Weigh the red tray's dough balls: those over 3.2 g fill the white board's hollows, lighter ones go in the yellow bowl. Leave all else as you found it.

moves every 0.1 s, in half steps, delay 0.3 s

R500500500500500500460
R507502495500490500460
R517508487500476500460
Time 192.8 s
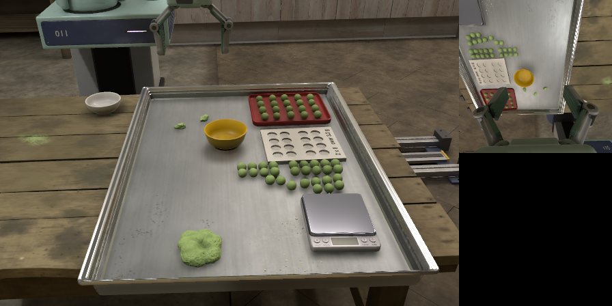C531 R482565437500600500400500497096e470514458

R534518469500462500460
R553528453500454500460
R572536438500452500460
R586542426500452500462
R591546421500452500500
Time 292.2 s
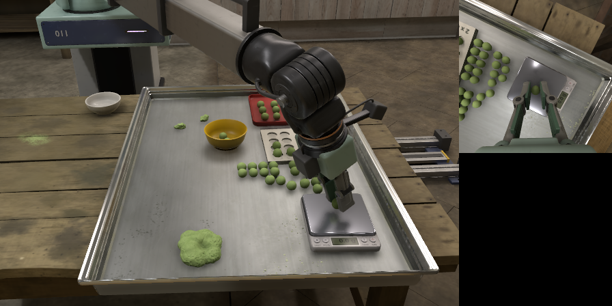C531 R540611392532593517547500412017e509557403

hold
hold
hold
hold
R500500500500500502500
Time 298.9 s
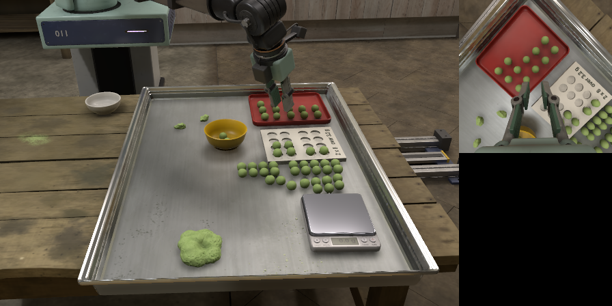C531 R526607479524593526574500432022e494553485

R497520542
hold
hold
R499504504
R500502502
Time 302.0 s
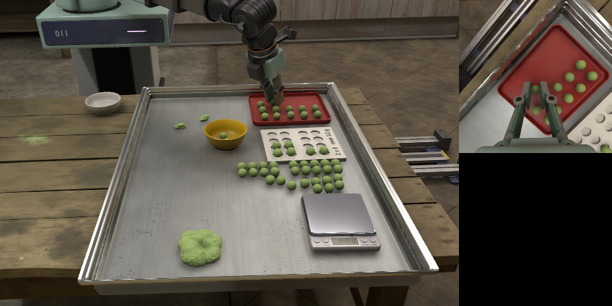C531 R525613495524593526573500431016e492557497

R522486366500512500500
R520494361500512500500
R521498359500512500500
R523500360500512500500
R523500360500512500500
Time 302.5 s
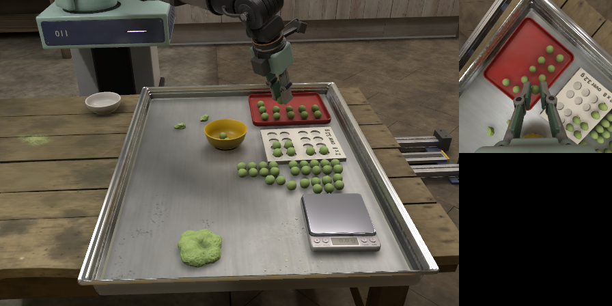C531 R527606478526593524569500427016e495552482

R523500360500512500500
R521500359498512500500
R521500359498512500500
R521500359498512500500
R523500360500512500500
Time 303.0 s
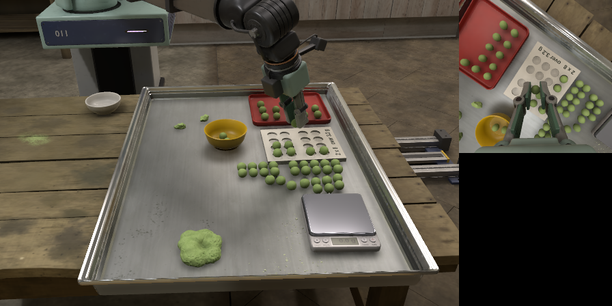C531 R532605447528593523562501421016e501552451

R523500360500512500500
R523500360500512500500
R520502361498512500500
R520504365498512500500
R519512383498512500500
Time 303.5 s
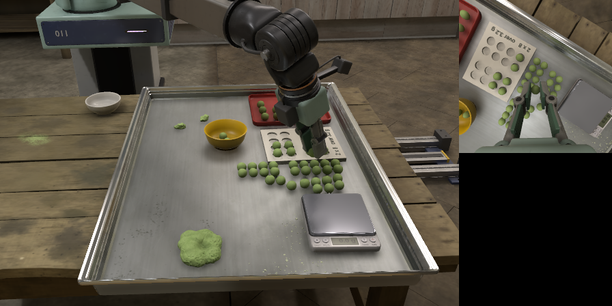C531 R537605419530593520555501417016e506552425

R515520403500512500500
R509528437
R506530467
R502524486
R501514496498502500506
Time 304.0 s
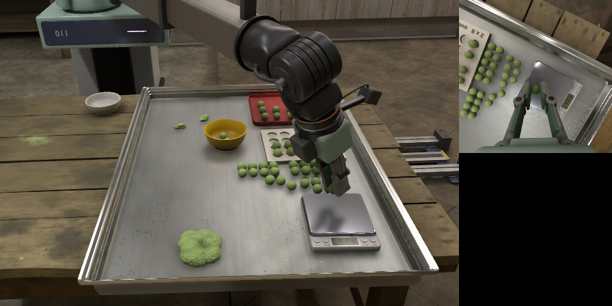C531 R540607394531593517548500412016e509554405

R500506498
hold
hold
hold
hold
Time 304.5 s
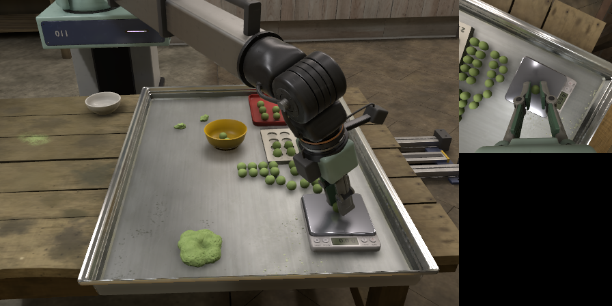C531 R541611391532593517547500412017e509557403

hold
hold
R500502500
hold
hold
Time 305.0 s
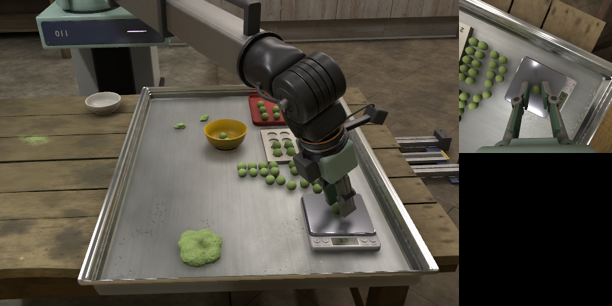C531 R541611391532593516547500411022e509557403

hold
hold
hold
hold
R498500500502500500493
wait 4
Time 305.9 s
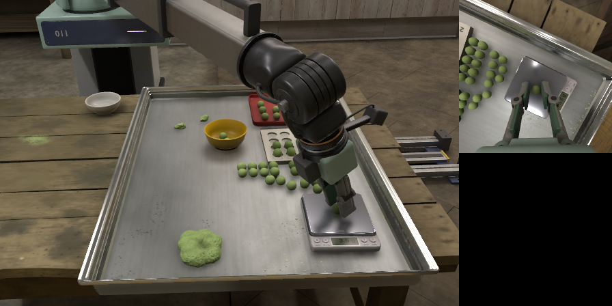C531 R541612391532593517547500412021e509557403

hold
R501486504
R500474514498498500500
R498466548498492500500
R495468586500486500500
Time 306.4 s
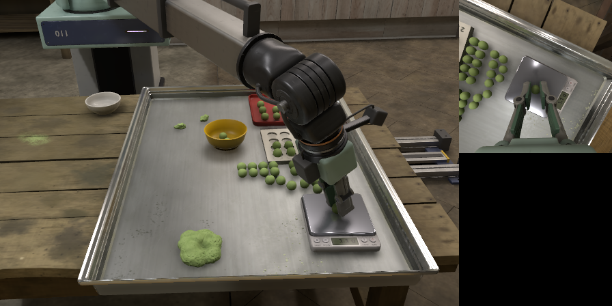C531 R540612391532593517547501412016e509557403

R495480619500482500500
R494488637500480500500
R493496645500480500500
R492498649500480500500
R492500647500480500500
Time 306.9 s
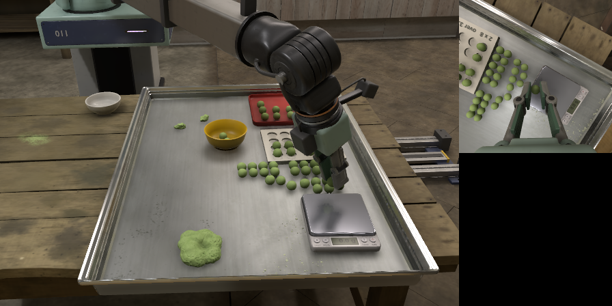C531 R540606405530593519553500415016e509553413

R491502643502480500500
R491508628502478500500
R493512608502478500500
R496516579500478500500
R497518550500480500500
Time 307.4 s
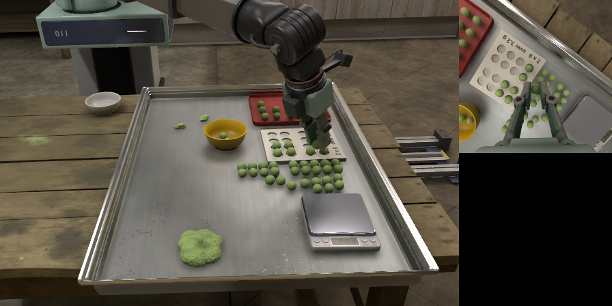C531 R538606437527593523565500424016e507552444

R499514526
hold
hold
hold
hold
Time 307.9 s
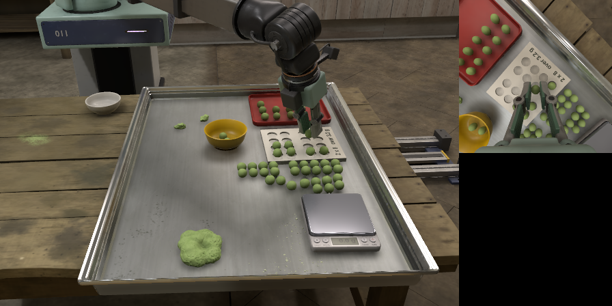C531 R538609448524593526574500433016e508555452

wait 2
R500512500
R500522498
R500530498
R500528500
R500524500
R500518500
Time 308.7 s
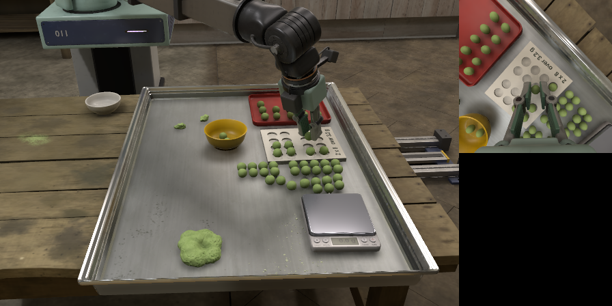C531 R538612448524593526574500433016e508557452

R500510500
R500504500500498500506
R500502500
hold
hold
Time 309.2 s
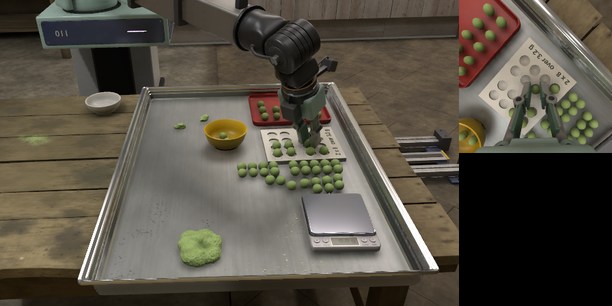C531 R538615448524593526574500433016e508560452

hold
hold
hold
hold
R500484500
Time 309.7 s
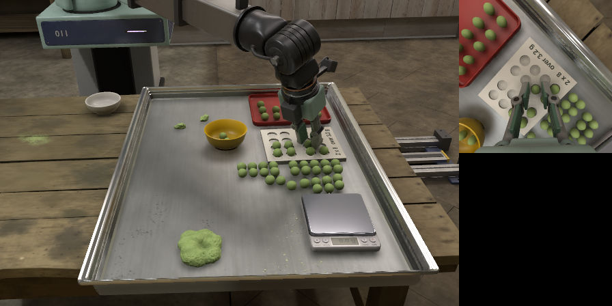C531 R538615448524593527575500433022e508560452

R497470506500502498500
R484456532
R470454564
R456464598
R447476617
R443488628
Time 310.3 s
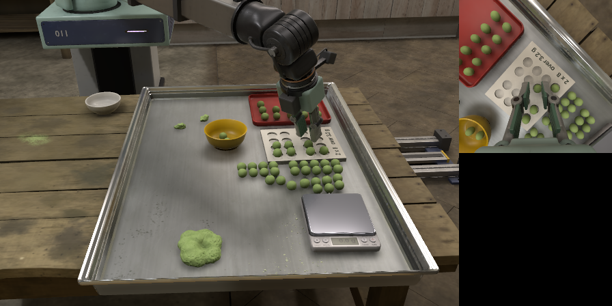C531 R537611450525593526574499433022e507557453

R442496632502502500500
R442500632
R443504628
R449508615
R457514596
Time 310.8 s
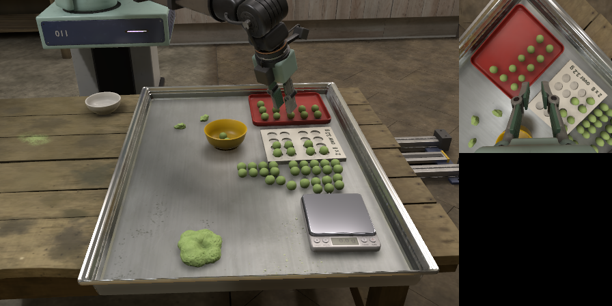C531 R525607476525593526573500432022e494553480

R470518568500500500500
R480520543
R490516521
hold
hold
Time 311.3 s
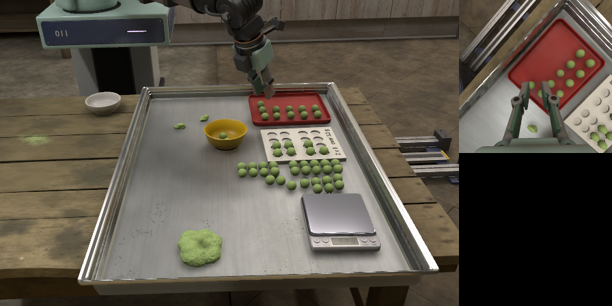C531 R517609495525593526573500432022e485555497

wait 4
R500508500
R500518500500502502500
R500524500
R500524500
R500518500
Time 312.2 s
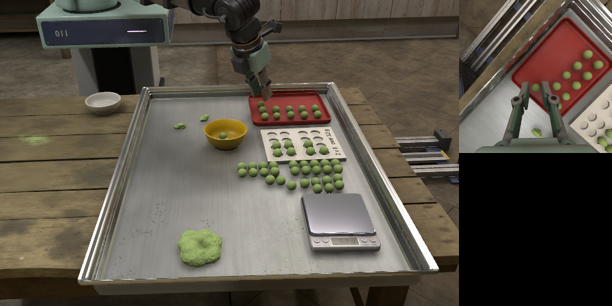C531 R517611496525593527573500432022e484557498

R500514500
hold
R500506500
R500502500
R500502500500500500493
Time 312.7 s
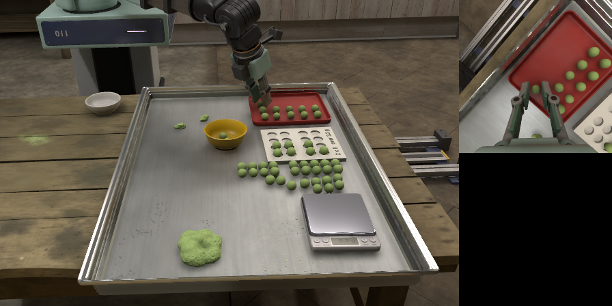C531 R517615496524593526573500431022e485560498

R500500500
hold
hold
hold
hold
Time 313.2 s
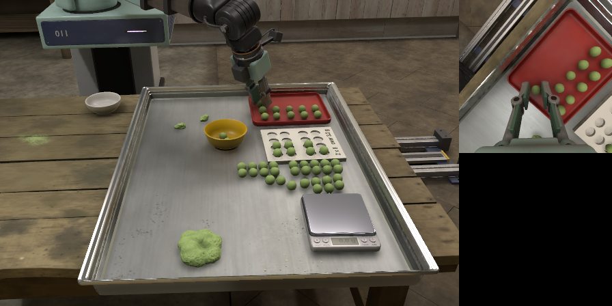C531 R517616496524593526573500431019e485560498

R500484500
R501468494
R507452471500502500500
R515446440500506500500
R523456407500510500500
R527472381500512500500
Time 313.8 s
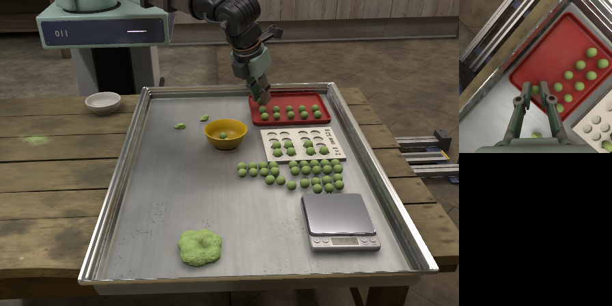C531 R517612495524593526572500431017e485557497

R532486367500512500500
R533494362500512500500
R533498362500512500500
R531500361498512500500
R531502359498512500500
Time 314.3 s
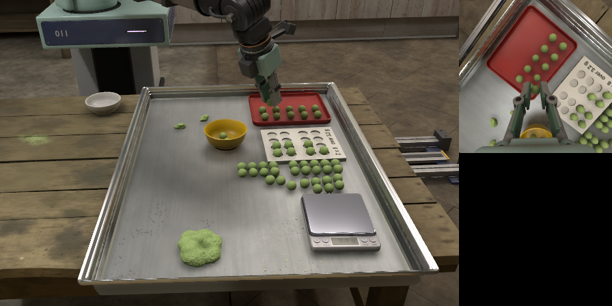C531 R521606475526593525568500426017e489552482

R533500360498512500500
R533500360500512500500
R533500360500512500500
R533500362500512500500
R533500362498512500500
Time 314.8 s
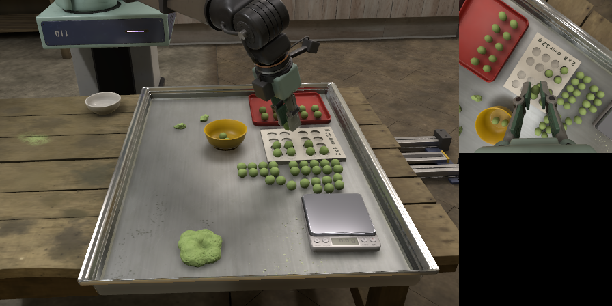C531 R528605444528593522561500421017e497552451

R533500362498512500500
R533500360498512500500
R531502361500512500500
R532506367500512500500
R527512383500512500500
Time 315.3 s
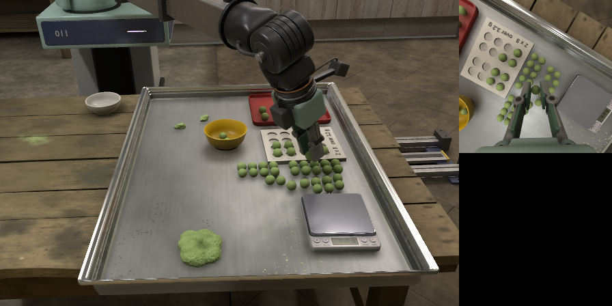C531 R534605419530593520555500416017e503552431

R521520402498512500500
R515526436
R508530465
R504524487
R501516494500500500505
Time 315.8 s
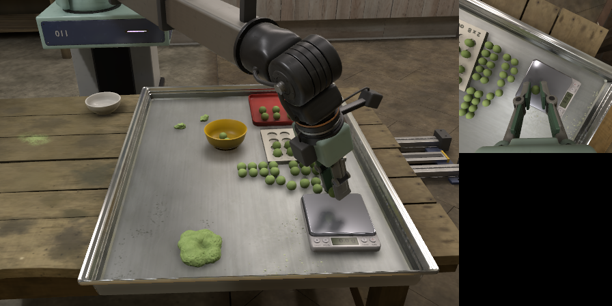C531 R540608395531593517548500412017e508553407

hold
hold
hold
hold
hold
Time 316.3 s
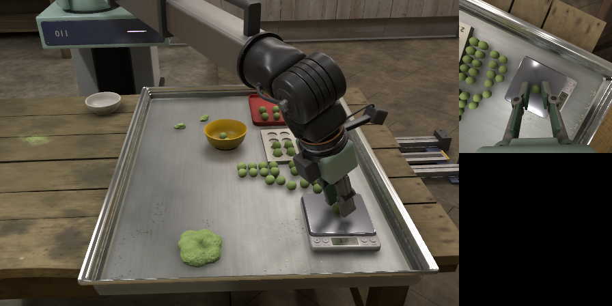C531 R541611391532593517547500412022e509557403

hold
R500502502
hold
hold
R500500500
hold
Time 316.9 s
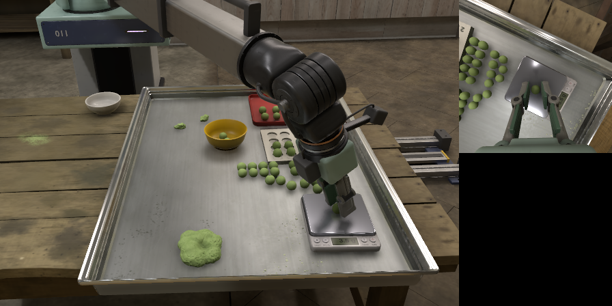C531 R541611392532593517547500412022e509557403

hold
R500500500500502500493
hold
hold
hold
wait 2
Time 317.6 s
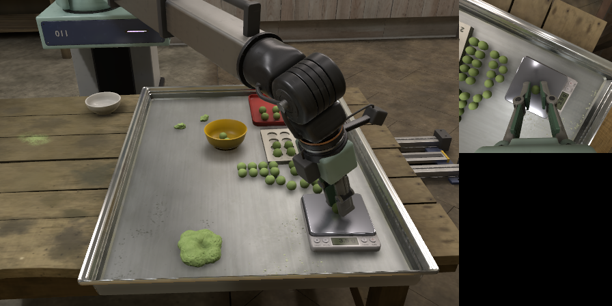C531 R541612392532593517546500411017e509557404

R499486504
R502472513500498498500
R504464547500492498500
R505468584500486500500
R509478619500482500500
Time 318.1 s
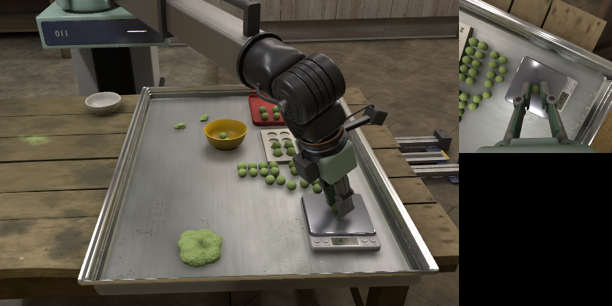C531 R540611392532593517546500411017e509557404

R510488638500480500500
R509496646500480500500
R510498648500480500500
R508500648500480500500
R509502644500478500500
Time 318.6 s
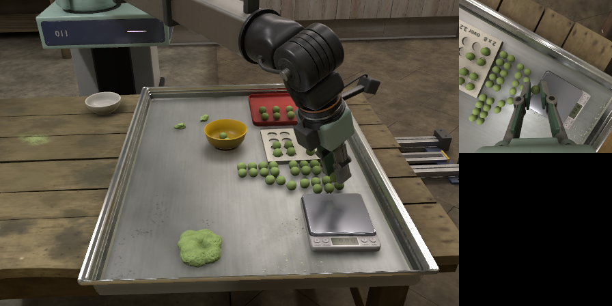C531 R542606408531593519554500416017e510552418

R508508629502478500500
R507512609502478500500
R504516578502480500500
R503518549500480500500
R501514527
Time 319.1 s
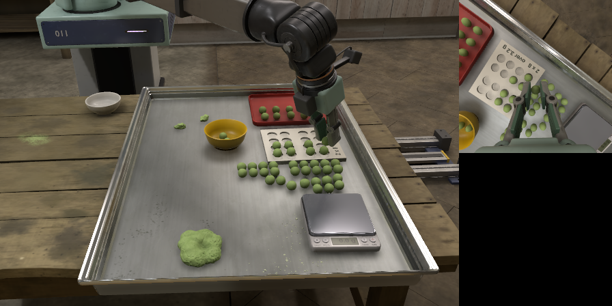C531 R544606437527593523565499424017e512552444

hold
hold
hold
hold
hold
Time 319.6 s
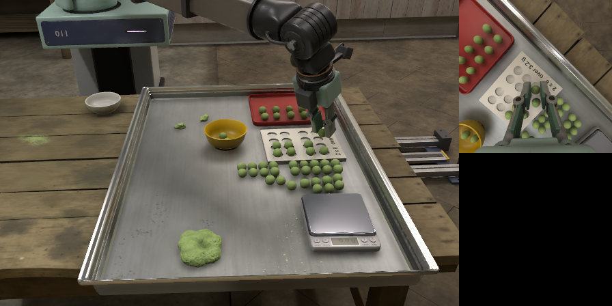C531 R545609448524593526574500432017e514555452

hold
R500512498
R500522500
R500530500
R500528500
R500524500
R500518500
hold
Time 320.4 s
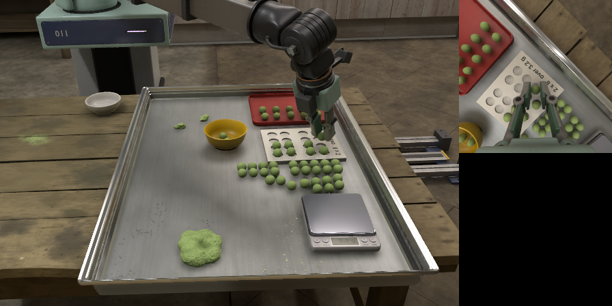C531 R545612448524593526574500433017e514557452

R500506500500500500505
hold
hold
hold
hold
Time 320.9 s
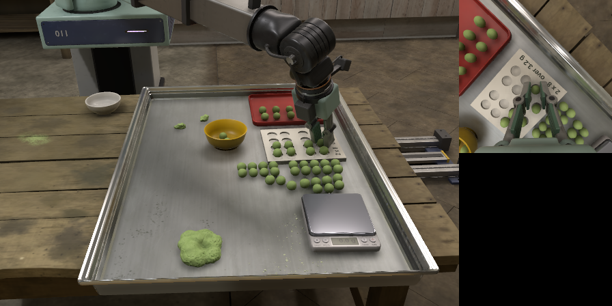C531 R545615448524593526574500433017e514560452

hold
R500484500
R501468506500498500500
R504456535
R506454570500500500500
R510464605
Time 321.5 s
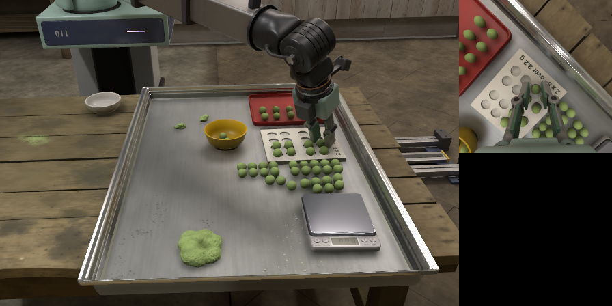C531 R545613448524593526574500433022e514559452

R510476628
R512490638
R512500638502502500500
R511508624
R508514605
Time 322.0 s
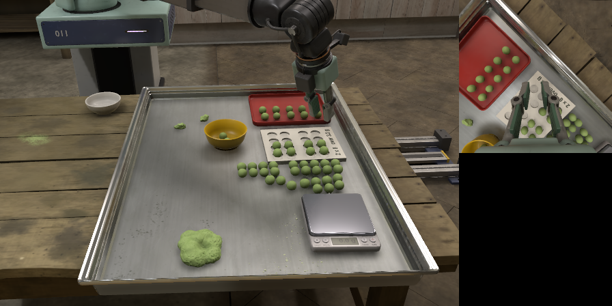C531 R546607465524593526574500433022e515553465

R505518576
R504520547
R502516523
hold
R501504504
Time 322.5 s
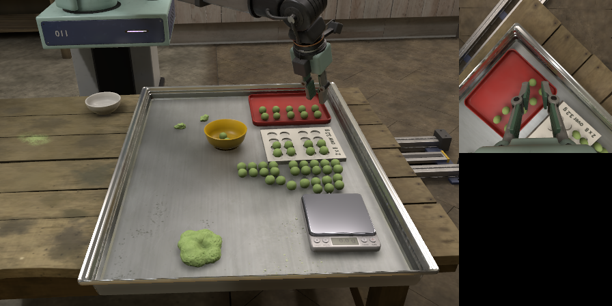C531 R548609488524593526573500432022e515555488

hold
hold
R500500500
hold
hold
R500502500498516500500
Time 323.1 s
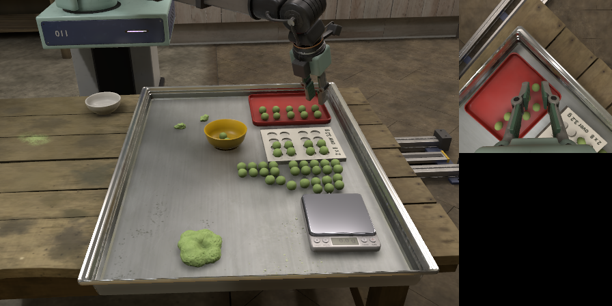C531 R548610489524593527573500432022e515556489

R502504500498530500500
R502512502498530500500
R500518500
R500522500
R500522500
R500516500
R500512500
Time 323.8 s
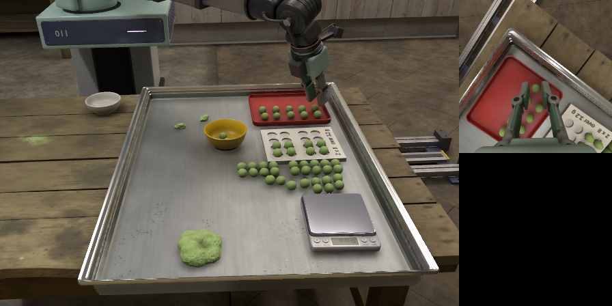C531 R549612489528593522563500423022e513557492

hold
R500504500
hold
R500502500500500500493
hold
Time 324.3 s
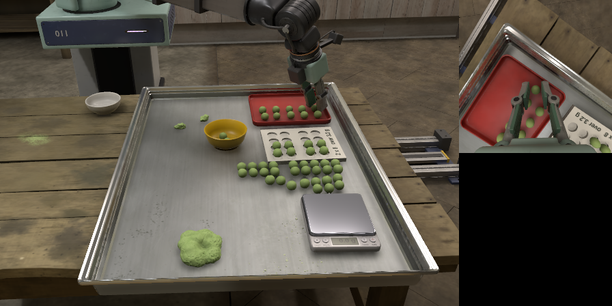C531 R549615489528593522563499422022e513560492

hold
hold
hold
hold
hold
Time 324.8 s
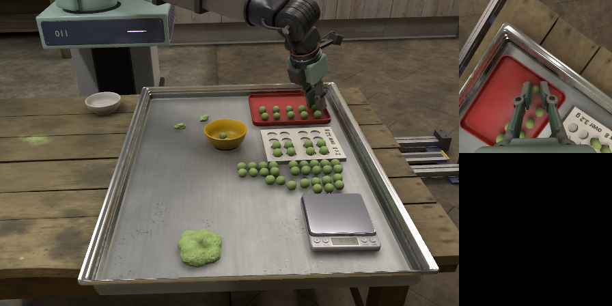C531 R549616489528593522563499422017e513560492

hold
R500484500
R499468494
R497450469502502500500
R495444436502504500500
R493456399502506500500
R490472374500508500500
R490488360500508500500
